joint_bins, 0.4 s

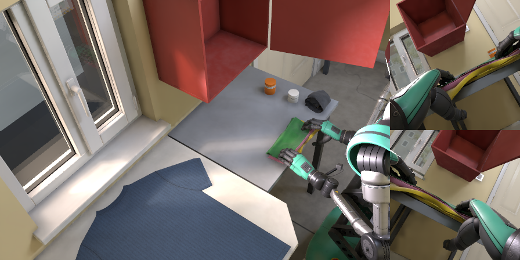R joints 51 47 -114 113 -64 -81 130, 401 -89 747, 74 23 -63, 65 1 76, 77, tips 15 1 124, 21 93 125, 4 94 125, -13 94 121, -28 94 107. L joints -22 23 -29 113 -109 -27 126, 399 80 750, 74 -25 -63, -65 0 -76, 78, tips 15 -1 124, 21 -94 125, 4 -94 125, -13 -93 121, -27 -92 108. Torso joints 232. Base. Camera -88 1105 2169, 48 -48 -73, -77 -63 -9

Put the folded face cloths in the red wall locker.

127 128 128 129 128 127 127 185 128 127 128 128 129 128 128 127 128 128 128 128 128 128 128 125 125 131 129 124 131 130 179 128 128 127 128 130 128 128 131 128 128 127 128 128 127 128 129 128 128 128
